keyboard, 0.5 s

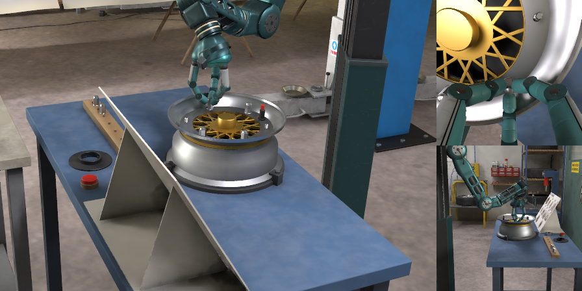R 10 677 1653, -1 100 -1, -72 1 70, 10, tips 0 -13 151, 11 6 151, -13 7 152. Base. Camera 813, 2 44 90, 100 -4 0

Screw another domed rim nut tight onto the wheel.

> w1 e55 z11 thumb 0 16 -12 index -18 -11 -17 middle 19 -10 -19
